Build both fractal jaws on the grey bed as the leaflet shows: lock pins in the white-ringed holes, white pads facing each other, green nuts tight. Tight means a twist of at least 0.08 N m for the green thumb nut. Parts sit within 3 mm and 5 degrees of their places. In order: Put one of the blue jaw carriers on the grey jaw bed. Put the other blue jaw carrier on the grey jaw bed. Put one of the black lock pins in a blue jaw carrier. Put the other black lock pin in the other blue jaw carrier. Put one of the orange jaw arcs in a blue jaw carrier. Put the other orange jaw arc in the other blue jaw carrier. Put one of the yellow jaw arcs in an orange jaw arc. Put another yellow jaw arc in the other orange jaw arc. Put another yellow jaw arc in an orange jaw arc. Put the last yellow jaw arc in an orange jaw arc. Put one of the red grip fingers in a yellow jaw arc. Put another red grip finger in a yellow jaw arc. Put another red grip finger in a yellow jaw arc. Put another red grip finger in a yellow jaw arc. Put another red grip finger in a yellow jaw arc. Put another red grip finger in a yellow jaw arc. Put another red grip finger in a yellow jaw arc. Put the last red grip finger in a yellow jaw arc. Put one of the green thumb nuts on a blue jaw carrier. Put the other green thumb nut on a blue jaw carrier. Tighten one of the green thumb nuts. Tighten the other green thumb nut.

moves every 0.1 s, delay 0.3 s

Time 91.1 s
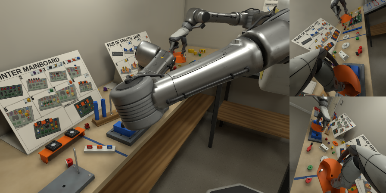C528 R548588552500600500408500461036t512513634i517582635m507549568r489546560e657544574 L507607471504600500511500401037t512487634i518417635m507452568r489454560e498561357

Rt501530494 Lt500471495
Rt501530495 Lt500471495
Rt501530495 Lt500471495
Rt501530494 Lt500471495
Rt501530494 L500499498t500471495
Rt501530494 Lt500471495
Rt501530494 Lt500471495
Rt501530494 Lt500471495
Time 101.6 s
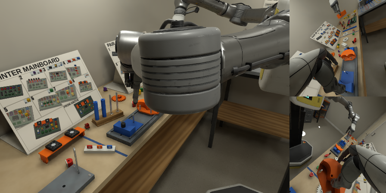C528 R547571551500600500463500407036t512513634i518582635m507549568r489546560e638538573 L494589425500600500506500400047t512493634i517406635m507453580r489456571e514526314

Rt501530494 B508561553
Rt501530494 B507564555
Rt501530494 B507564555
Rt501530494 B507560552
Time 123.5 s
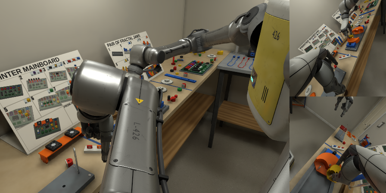C528 R486615444500600500443500418015t515528634i516571636m507548568r489547560e571562516 L475590357500600500540500408047t512493634i517406635m507453580r489456571e504546247

hold
Rt500499500
Rt500499500i500501500
Rt499497500i500503500
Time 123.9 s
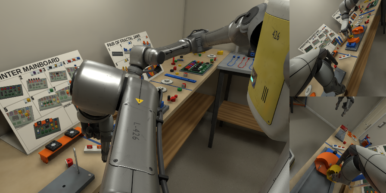C528 R486616444500600501443500418017t515527634i517572636m507548568r489547560e571562516 L475590357500600500540500408047t512493634i517406635m507453580r489456571e504546247

Rt499493500i500507500m500499504r500498503
Rt499494500i500507500m500499506r500497507
Rt500498500m500500506r500497507
Rm500500507r500499506
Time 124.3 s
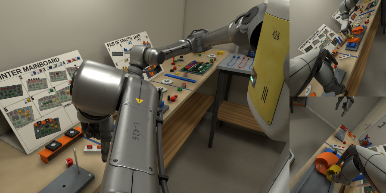C528 R486616444500600501443500418020t514525634i516574636m507548568r489547560e571562516 L475590357500600500540500408047t512493634i517406635m507453580r489456571e504546247

Rm500500506r500500504
Rr500500503
R501497500m500500502
R501495500
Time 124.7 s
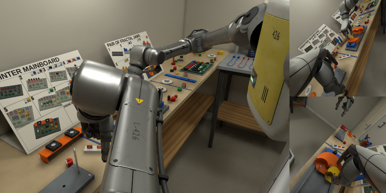C528 R486616444500600501443500418027t514521634i516581636m507548575r489544568e571562516 L475590357500600500540500408047t512493634i517406635m507453580r489456571e504546247

R501489499r500500501
R501482500
R504471503500501500500
R508463508500504500500
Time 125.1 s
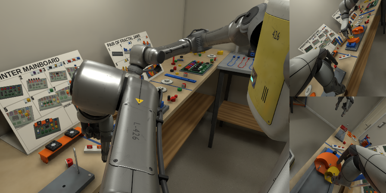C528 R486615444500600501443500418027t514521634i516581636m507547580r489544571e571561516 L475590357500600500540500408047t512493634i517406635m507453580r489456571e504546247

R515459518500509500500
R522461526499512499500
R522467526499512499500
R518476521500510499500
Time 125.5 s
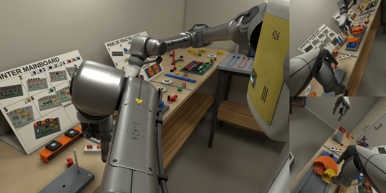C528 R487604446499600501441500419027t514521634i516581636m507547580r489544572e572555518 L475590357500600500540500408047t512493634i517406635m507453580r489456571e504546247

R510487511500506500500
hold
R500499500
hold
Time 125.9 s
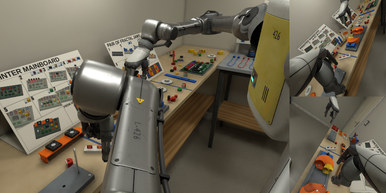C528 R495590456500600500429500430027t514521634i516581636m507547580r489544572e585540524 L475589357500600500540500408047t512493634i517406635m507453580r489456571e505546247

hold
B499497500
B498491500
B497483500
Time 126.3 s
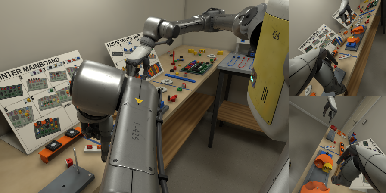C528 R495590457500600500427500431027t514521634i516581636m507547580r489544572e586539524 L475590357500600500540500408047t512493634i517406635m507453580r489456571e504546247

B496476500
B495470500
B494464500
B493458499
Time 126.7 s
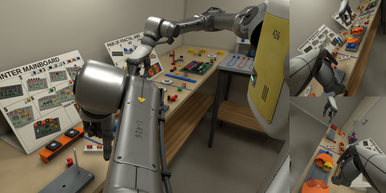C528 R497589459500600500428500431027t514521634i516581636m507547580r489544572e588539527 L476590359500600500540500408047t512493634i517406635m507453580r489456571e506546250

B492452499
B491447499
B490442500
B489438500
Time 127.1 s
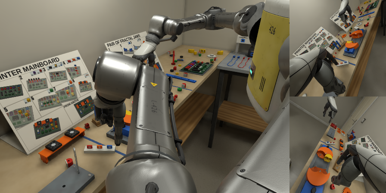C528 R502589474500600500427500431027t514521634i516581636m507547580r489544572e593539541 L482590373500600500540500408047t512493634i517406635m507453580r489456571e511546264

B488434499
B488431499
B487429499
B487427499
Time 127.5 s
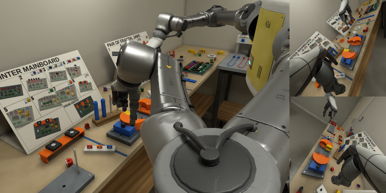C528 R511590496500600500427500431027t514521634i516581636m507547580r489544572e602539564 L491590396500600500540500408047t512493634i517406635m507453580r489456571e520546286

B487426499
B487425500
B487425500
B487427499
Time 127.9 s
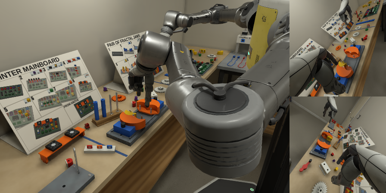C528 R523590525500600500427500431027t514521634i516581636m507547580r489544572e614539592 L502590425500600500540500408047t512493634i517406635m507453580r489456571e531546315

B487428499
B488430499
B488433499
B489436499
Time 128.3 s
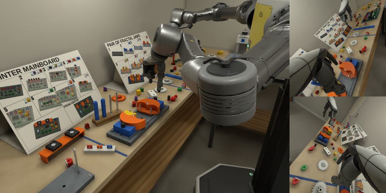C528 R535590555500600500427500432027t514521634i516581636m507547580r489544572e626539621 L514590455500600500540500408047t512493634i517406635m507453580r489456571e542546344

B490440500
B491445500
B491450499
B492455499
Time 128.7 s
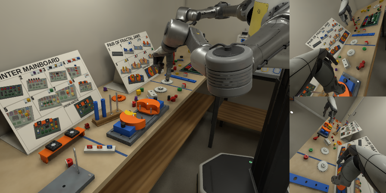C528 R546590582500600500427500432027t514521634i516581636m507547580r489544572e637539648 L524590482500600500539500408047t512493634i517406635m507453580r489456571e553546371

B493461500
B494468500
B495474500
B497481500
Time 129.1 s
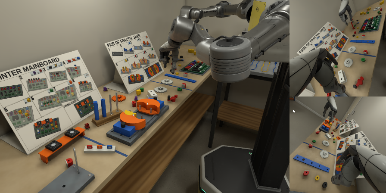C528 R554590602500600500427500432027t514521634i516581636m507547580r489544572e645539668 L532590502500600500539500408047t512493634i517406635m507453580r489456571e561546392

B498488500
B499494500
hold
hold
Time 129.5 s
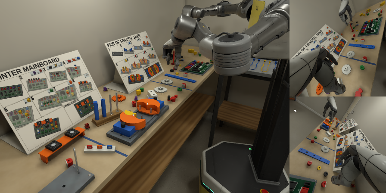C528 R558590613500600500427499432027t514521634i516581636m507547580r489544572e650539679 L537589513500600500539500408047t512493634i517406635m507453580r489456571e565546402

hold
hold
R510503521500505500500t500499500
R518506542500510500500t499496500i500504500
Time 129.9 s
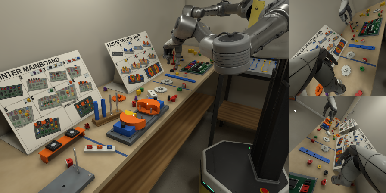C528 R559590614500600500427500432027t514521634i516581636m507547580r489544572e650539680 L537590514500600500539500408047t512493634i517406635m507453580r489456571e566546404

R524508554500513500500t499492500i500507500
R525508556500513500500t499490500i500509500
R524509556500513500500
R523509556501513500500
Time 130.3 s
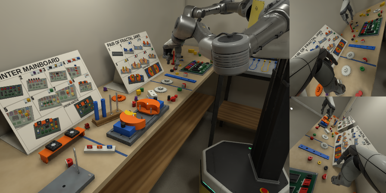C528 R562591622500600500422500437028t514520634i516582636m507547580r489544572e658533681 L537590514500600500539500408047t512493634i517406635m507453580r489456571e565546404

R523509556501513500500
R524508556501513500500
R524508556501513500500
R524508556500513499500
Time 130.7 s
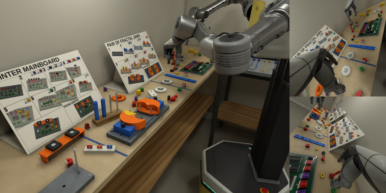C528 R572595646499600499412499453042t512511634i516591636m507547580r489544572e673512679 L537590514500600500539500408047t512493634i517406635m507453580r489456571e566546404

R524508556500514499500
R524507556501513499500
R525508557501513499500
R525508556501513500500
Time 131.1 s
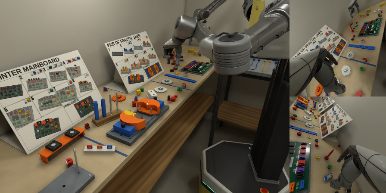C528 R581599670499600499404499470042t512510634i516591636m507547580r489544572e675496674 L537590514500600500539500408047t512493634i517406635m507453580r489456571e566546404

R525508556500513500500
R524507556500513499500
R524508556500513499500
R525509555501513499500
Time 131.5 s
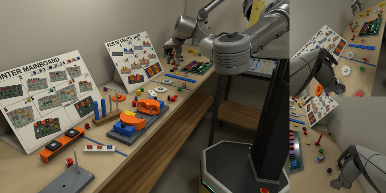C528 R591603694499600500401499490042t512510634i516591636m507547580r489544572e676495673 L537590514500600500539500408047t512493634i517406635m507453580r489456571e566546404

R524509552501513499500
R522511547501512499500
R517514536501509500500
R512517523501506500500
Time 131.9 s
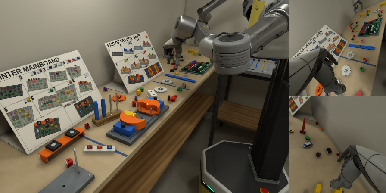C528 R600607718499600499400499509042t512510634i516591636m507547580r489544572e676500675 L537590514500600500539500408047t512493634i517406635m507453580r489456571e566546404

R506516510
R503513503
R501508500
R501506499
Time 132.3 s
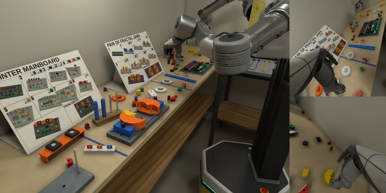C528 R607613734500600500402500522042t512510634i516591636m507547580r489544572e675509678 L537590514500600500539500408047t512493634i517406635m507453580r489456571e566546404

R501503499
R501501499
hold
R501499498
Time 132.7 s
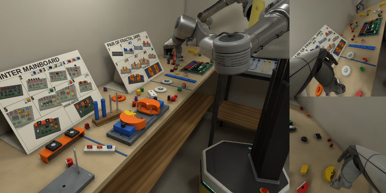C528 R607618735500600500403500522042t512510634i516591636m507547580r489544572e675513679 L537590514500600500539500408047t512493634i517406635m507453580r489456571e566546404

hold
hold
hold
hold
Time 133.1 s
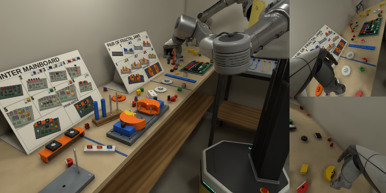C528 R607618735500600500403500523042t512510634i516591636m507547580r489544572e675514679 L537590514500600500539500408047t512493634i517406635m507453580r489456571e566546404

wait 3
R501508498500501500500
R501517498
R501522498
R501518500t501503500
R501511499t501506500i500497500
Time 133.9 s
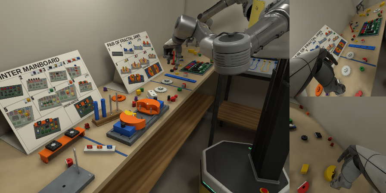C528 R607621735500600500403500523042t512510634i516591636m507547580r489544572e675514679 L537590514500600500539500408047t512493634i517406635m507453580r489456571e566546404

R501504499t501505500
Ri500497500
Ri500496500
Rt500501500i500495500
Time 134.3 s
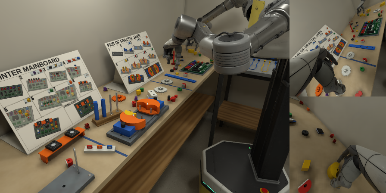C528 R607628735500600500403500523038t513514634i516589636m507547580r489544572e674521680 L537590514500600500539500408047t512493634i517406635m507453580r489456571e566546404

Rt500501500i500495500
Rt501502500i500494500
Rt499500500i500498499
Rt500505500i500494499m500500499r500500499
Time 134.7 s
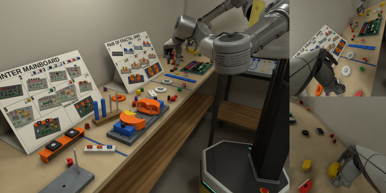C528 R607628735500600500403500523033t513516634i516584636m507547580r489544572e674521680 L537590514500600500539500408047t512493634i517406635m507453580r489456571e566546404

R501498499t501510499i501491498m500500496r500500497
R501496499t501511499i501490499
R501490499t501512498i501489498m500500497r500500497
R501475499t501512498m500500497r500500497
R500460498t501511498m500500497r500500497
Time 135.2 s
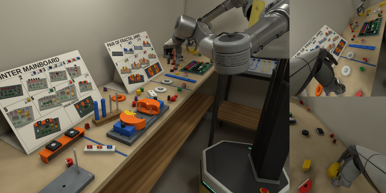C528 R607628735500600500403500523032t513516634i516582635m507547578r489544570e674521680 L537590514500600500539500408047t512493634i517406635m507453580r489456571e566546404

R498453491500497500500t500511499m500500497r500500497
R496454482500493500500t500511499i501489499m500500497r500501497
R491466466499486500500t500511499m500500497r500501497
R486479452499480500500t500512499m500500497r500501497
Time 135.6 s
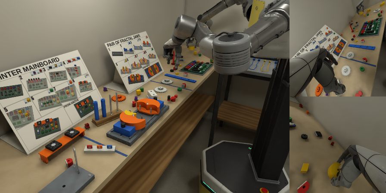C528 R607619735500600500403500523031t513517634i516581635m507547574r489544566e675514679 L537590514500600500539500408047t512493634i517406635m507453580r489456571e566546404

R483488443499476500500t500511498m500501497
R482489441499475500500t500511498r500501498
R482490440499475500500t500511498
R482490440499474500500t500511499r500501499
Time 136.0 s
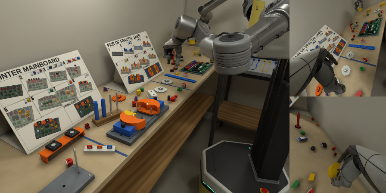C528 R603605722500600501400500506031t513517634i516581636m507547570r489545562e676500675 L537590514500600500539500408047t512493634i517406635m507453580r489456571e566546404

R482491439499474500500t500511499
R482491440499475500500t500511499
R482491440499475500500t500511499
R482490440499475501500t500511499
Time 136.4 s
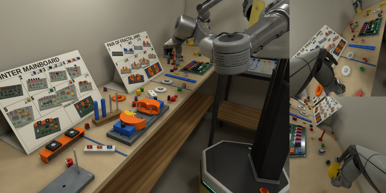C528 R596601698500600501404501470032t513517634i516582636m507548568r489546560e676495673 L537590514500600500539500408047t512493634i517406635m507453580r489456571e566546404

R482490440499475501500t500511499
R482491441499475500500t500511499
R482491441499475500500t500511498
R482491441499475500500t500511498
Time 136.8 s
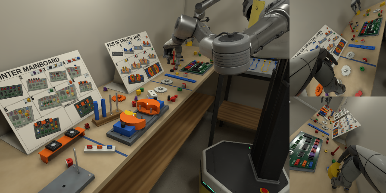C528 R588598673500600501421501438032t513517634i516581636m507548568r489546560e675497674 L537590514500600500539500408047t512493634i517406635m507453580r489456571e565546404

R482490441499476500500t500511498
R482491441500476501500t500511499e466544509
R483491441500476501500t500511499
R483491442499476500500t500511499
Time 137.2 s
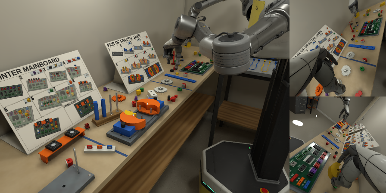C528 R581594649500600500448501414032t513517634i516581636m507548568r489546560e671510678 L537590514500600500539500408047t512493634i517406635m507453580r489456571e565546404

R486492450499479500500t500511499
R489494462499484500500t500511499
R495496478499492500500t500511499
Rt500511499
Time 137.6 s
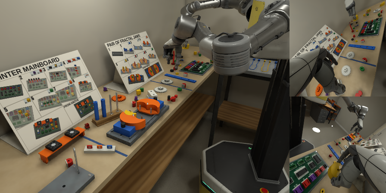C528 R573591625500600501481501402032t513517634i516581636m507548568r489546560e655528681 L537590514500600500539500408047t512493634i517406635m507453580r489456571e565546404

R502499499500500500500t500511499
Rt500511498
Rt500511498
Rt500511498
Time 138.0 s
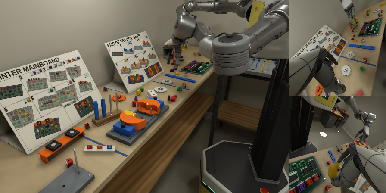C528 R570589614500600500496500400032t513517634i516581636m507548568r489546560e645535680 L537590514500600500539500408047t512493634i517406635m507453580r489456571e565546404

Rt500511499
R501499500t499511499
R501500500t499511499
Rt499511499
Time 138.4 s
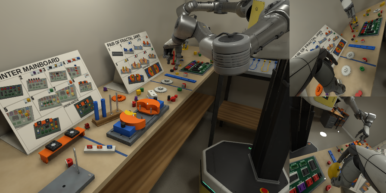C528 R570589614500600500496500400032t513517634i516581636m507548568r489546560e645535680 L537590514500600500539500408047t512493634i517406635m507453580r489456571e565546404

Rt499511499
Rt499511499
Rt499511498
Rt499511498 B500502500
Rt499511498 B502507500
Rt499511499 B504515500
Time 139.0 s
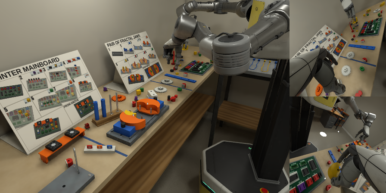C528 R570590615500600500496500400032t513517634i516581636m507548568r489546560e645535680 L537590514500600500539500408047t512493634i517406635m507453580r489456571e565546404

Rt499511499 B506524500
Rt499511499 B507533500
Rt499511499 B509541501
R501498498t499511499 B511548501
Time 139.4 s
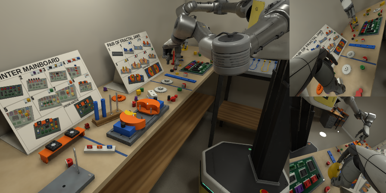C528 R568590612500600500496500400032t513517634i516581636m507548568r489546560e643535677 L536589511500600500539500408047t512493634i517406635m507453580r489456571e564546401

Rt499511498 B513554501
Rt499511498 B514559500
Rt499511498 B515563501
Rt499511499 B516567501
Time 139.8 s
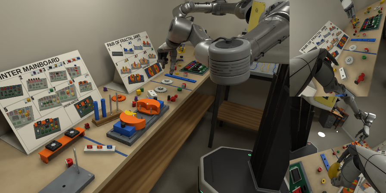C528 R560589594500600500496500400032t513517634i516581636m507548568r489546560e636535662 L528589493500600500539500408047t512493634i517406635m507453580r489456571e557546385

Rt499511499 B516570501
Rt499511499 B516571501
Rt499511499 B517571501
Rt499511499 B517571501
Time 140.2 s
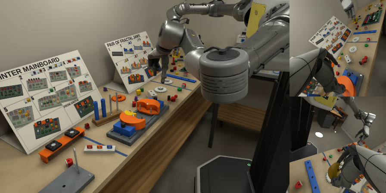C528 R548590569500600500496500400032t513517634i516581636m507548568r489546560e624535638 L516590468500600500540500408047t512493634i517406635m507453580r489456571e546546361

Rt499511498 B516569501
Rt499511498 B515566501
Rt499511498 B515563501
Rt499511499 B514558500
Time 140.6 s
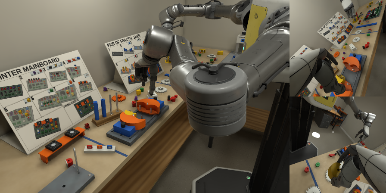C528 R535590541500600500496500400032t513517634i516581636m507548568r489546560e611535610 L503590440500600500540500408047t512493634i517406635m507453580r489456571e533546333

Rt499511499 B512552500
Rt499511499 B510545501
Rt499511499 B509538501
Rt499511499 B507530500
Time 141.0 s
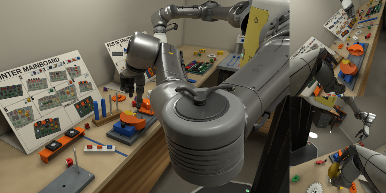C528 R524589516500600500496500400032t513517634i516581636m507548568r489546560e599535585 L492590415500600500540500408047t512493634i517406635m507453580r489456571e522546308

Rt499511499 B505522500
Rt499511498 B503514500
Rt499511498
Rt499511498
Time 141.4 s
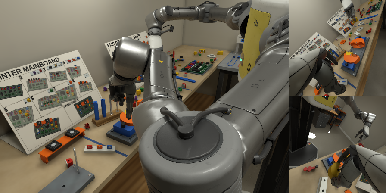C528 R517589502500600500497500400032t513517634i516581636m507548568r489546560e592535570 L485590401500600500540500408047t512493634i517406635m507453580r489456571e515546293

Rt499511499
Rt499511499
Rt499511499
Rt499511499
